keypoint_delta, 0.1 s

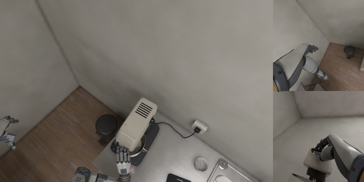R -92 1093 225, -12 -1 99, -1 -100 -1, 4, tips 14 38 124, 21 59 126, 4 55 125, -13 52 122, -28 58 110. L -525 788 227, 0 100 0, 26 0 -97, 96, tips 15 12 123, 21 -106 124, 4 -106 125, -13 -107 122, -28 -104 102. Camera 2289, 1 87 49, 100 -1 0

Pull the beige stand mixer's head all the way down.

R500507499497496500498505500t503506498i500489497m500499500r500500500l500497499 L500500500
